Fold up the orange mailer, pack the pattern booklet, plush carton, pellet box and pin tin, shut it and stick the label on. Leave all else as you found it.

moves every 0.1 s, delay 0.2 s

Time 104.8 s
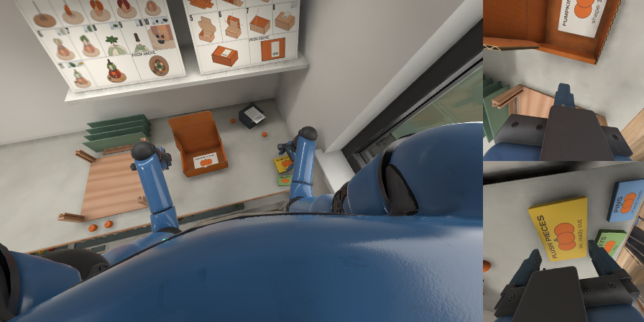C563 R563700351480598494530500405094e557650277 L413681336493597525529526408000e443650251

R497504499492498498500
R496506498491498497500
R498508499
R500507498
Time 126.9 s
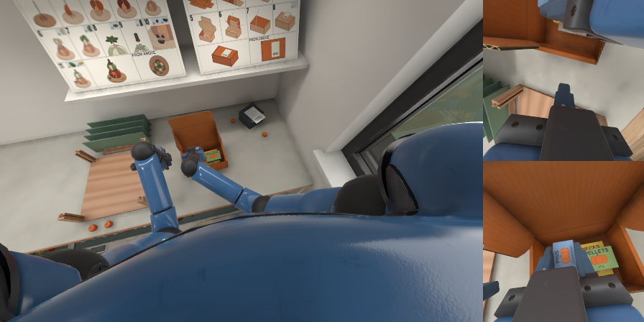C563 R443681357478567571596500529041e525646277 L414681336493597524529526408000e444650251

hold
hold
hold
R499500501
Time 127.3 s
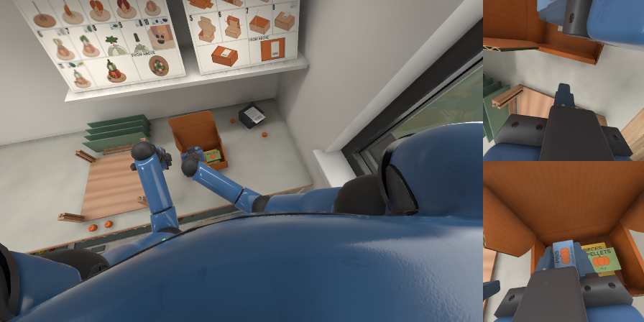C563 R442681357478567571596500529041e525646277 L413681336493597525529526408000e443650251

hold
hold
hold
R500512500
R500525500
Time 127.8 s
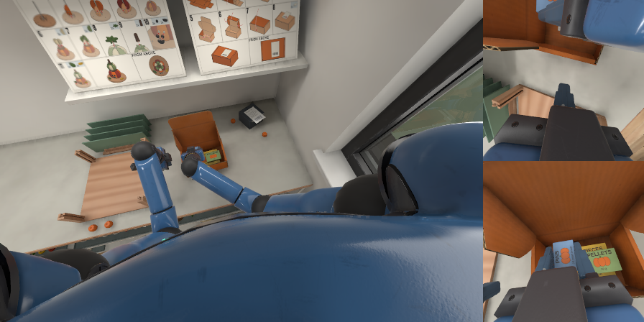C563 R442682358478567571596500529041e525646277 L413681336493597525529526408000e443650251

R501531500501500500500
R501531500
R500523499
R500512499500500500515
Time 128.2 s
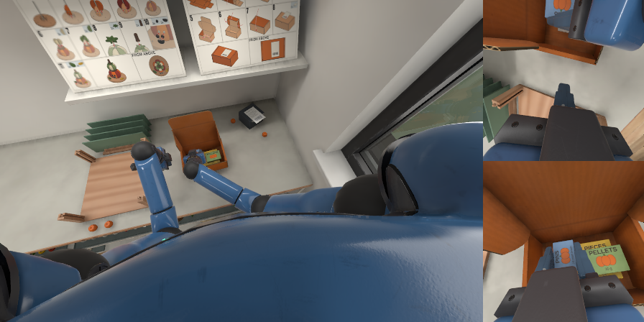C563 R442694358478567571596500529041e525646277 L413681336493597524529526408000e443650251

R500505499
hold
hold
hold
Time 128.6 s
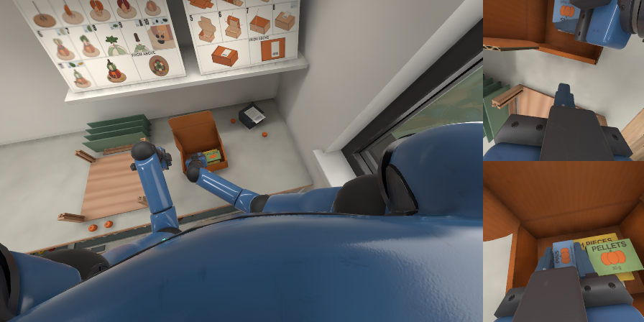C563 R442698358478567571596500529041e524645278 L413681336493597525529526408000e443650251

hold
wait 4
R501500500
hold
hold
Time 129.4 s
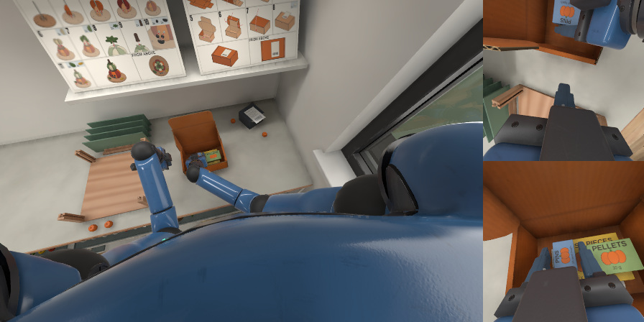C563 R442698358478567571596500529056e524645278 L413681336493597525529526408000e443650251

hold
R500489500 L501495498
R500477500 L503491495
R500470500 L506492491
R503468499499500500500 L508495487
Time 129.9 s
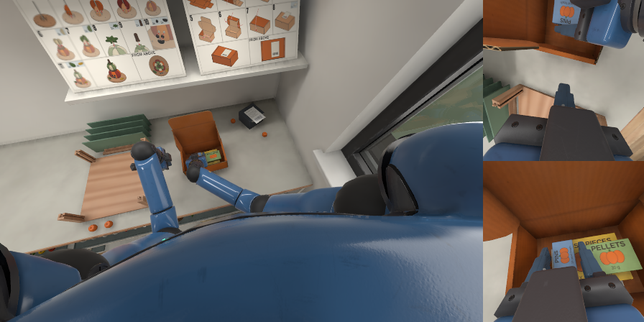C563 R442693357478567571596500529056e525646277 L414679335493597524529526408000e444650250

R516471497496500499500 L509498484
R533475496493500497500 L510501483
R549481494491501496500 L510502484
R558486492491501496500 L510501485
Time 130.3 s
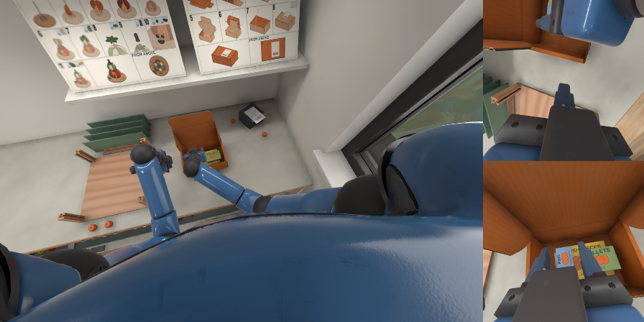C563 R450680357480571567596500530056e530648276 L418678329493597525529526408000e446651244

R562489492491501496500 L509501487501501499500
R563489492490501496500 L507502488
R562490492491501497500 L506502489
R558491493492500497500 L506502491
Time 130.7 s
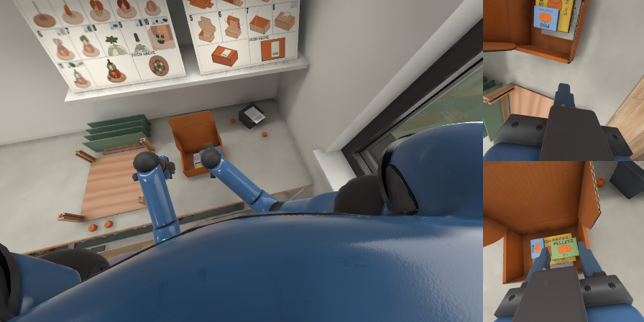C563 R476674353484581556596499529056e543651270 L422678323494596526528526408000e448652237

R548493494494500497500 L505502492
R535495496497501498500 L504501493
R519498498 L502500496
R506499500499501499500
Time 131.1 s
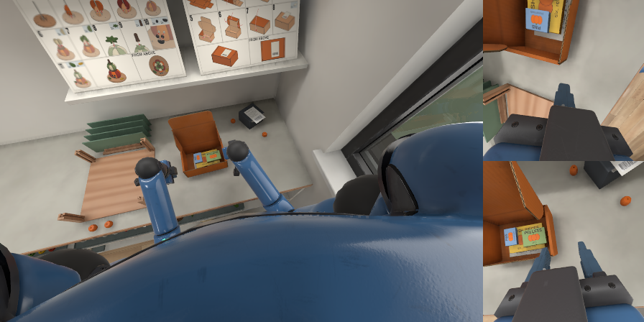C563 R497671351487586549596498529056e551652264 L424679319494596526528526408000e450652233

hold
hold
hold
hold
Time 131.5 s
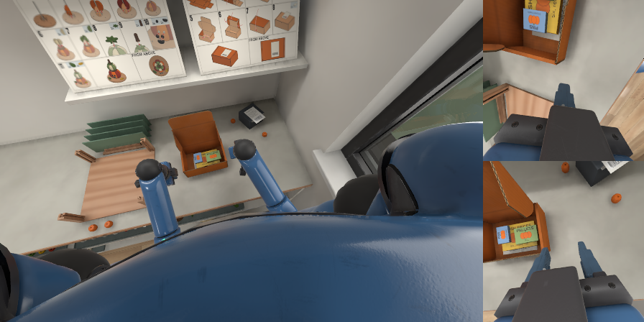C563 R499671350488587548596498529056e551652264 L424679319494596526528526408000e450652233

hold
hold
hold
B499500504
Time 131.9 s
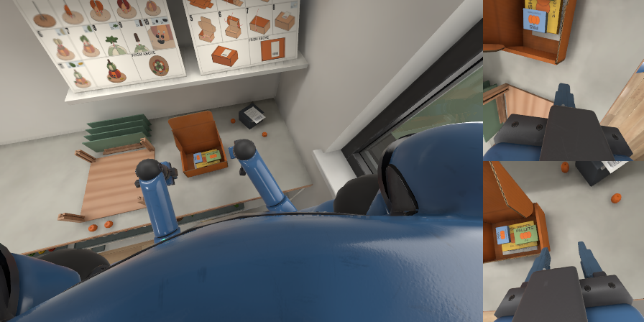C563 R499671351488587548596498528056e551652265 L424679319494596526528526408000e450652233

B498499517
L501499499 B496498534
B495497548
B493497558
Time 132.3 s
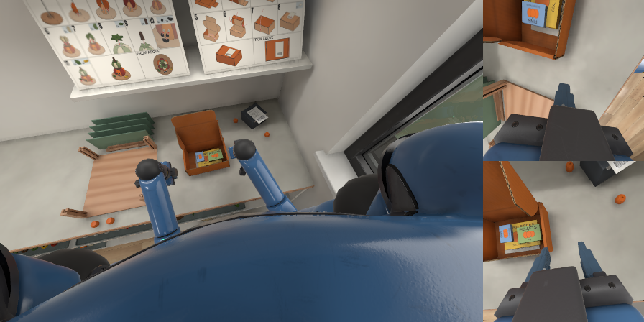C563 R499671350488587548596498528056e551652263 L424679319494597525528526408000e450652234

B493497562
B493497559
L500500500 B494497551
B496498538
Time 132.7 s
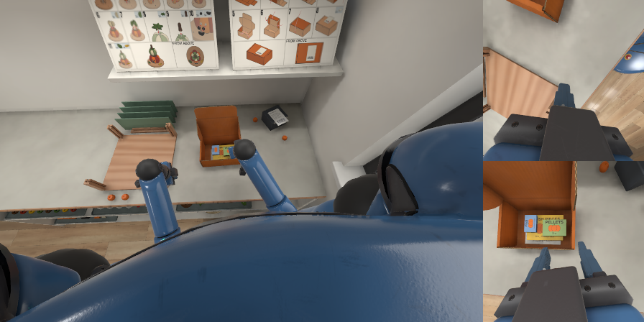C563 R499671351488587548596498528056e552652264 L425679319494596526528526408000e450652234

B498498522
hold
hold
hold
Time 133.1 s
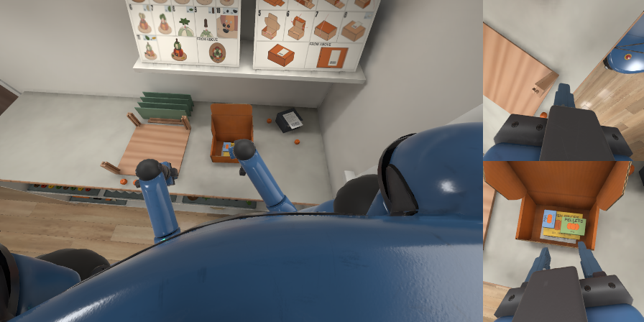C563 R499671351488587548596498528056e551652265 L424679319494596526528526408000e450652233

hold
hold
R500502500 L500502500
R500509500e500509500 L500509500e500509500
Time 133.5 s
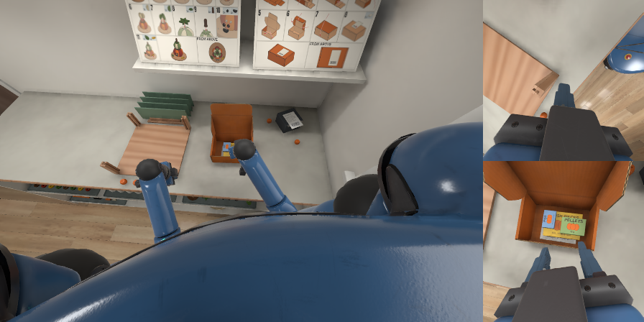C563 R499671351488587548596498528056e551652265 L424679319494596526528526408000e450652233

R500517500e500518500 L500517500e500518500
R500521500e500522500 L500521500e500522500
R500520500e500521500 L500519500e500521500
R500515500e499517501 L500515500e500517501
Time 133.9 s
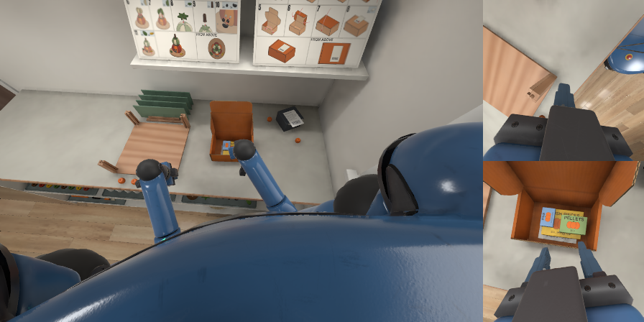C563 R499671350488587548596498528056e551651264 L424680319494597525528526408000e450651232

R500506500e499509501 L500507500e500509501
hold
hold
hold
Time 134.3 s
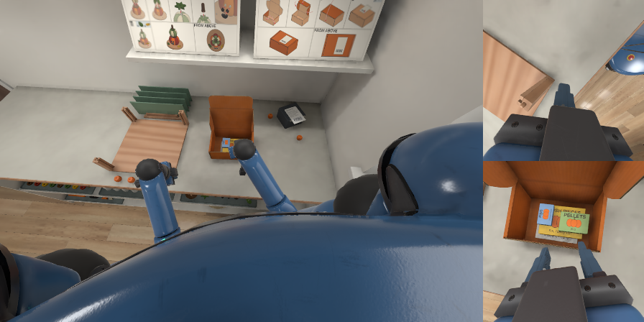C563 R499670351488587548596498528056e551652265 L424679319494596526528526408000e450652233

hold
R510498501499500502490 L505483507508502500540
R522497502499500504500 L512465515516504500540
R529499506498501505500 L520457523519506501540
R533503512497501506500 L527455531521506501540
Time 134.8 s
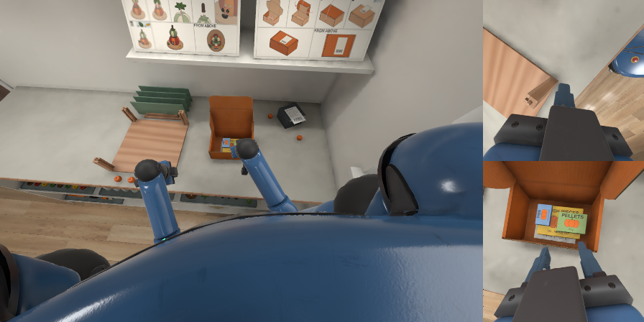C563 R505670351484587547596502528055e553652263 L428669323495591540524540412000e451652231

R533505518497500508500 L531457536520506501538
R531506521497500509500 L532459537519505501500
R528505525496500509500 L531460536518505501500
R525505527495501510500 L532460536517505502500
